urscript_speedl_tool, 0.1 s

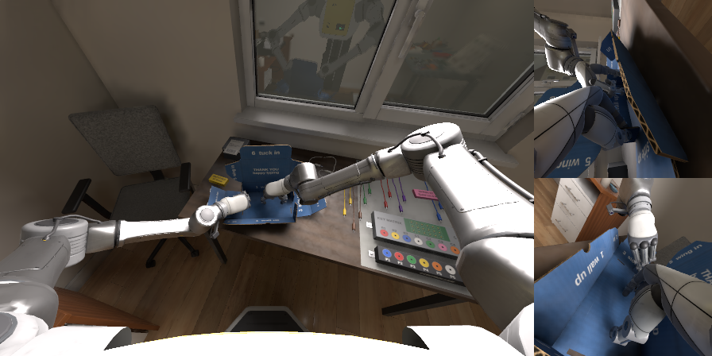R 27 689 459, -1 99 15, -100 -1 3, 41, tips 12 11 134, 16 89 135, 7 47 80, -11 43 71. L -108 672 470, -2 60 80, -98 15 -14, 0, tips 17 -41 134, 18 -54 135, 7 -49 68, -11 -46 60. Base. Head 0 49. Camera 707, 0 75 66, 100 0 0

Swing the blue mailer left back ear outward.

speedl(in_tool([0.000, 0.000, 0.000, 0.00, 0.00, 0.00]), a=5) # right
rq_move(159) # right
set_thumb([0.000, 0.000, 0.000]) # right
set_index([0.000, 0.000, 0.000]) # right
set_middle([0.000, 0.000, 0.000]) # right
set_ring([0.000, 0.000, 0.000]) # right
speedl(in_tool([0.000, 0.000, 0.000, 0.00, 0.00, 0.00]), a=5) # left
rq_move(255) # left
set_thumb([-0.001, 0.048, 0.017]) # left
set_index([-0.005, -0.045, 0.015]) # left
set_middle([0.000, 0.000, 0.000]) # left
set_ring([0.000, 0.000, 0.000]) # left
set_base([0.000, 0.000, 0.00])
set_head([0.00, 0.00])
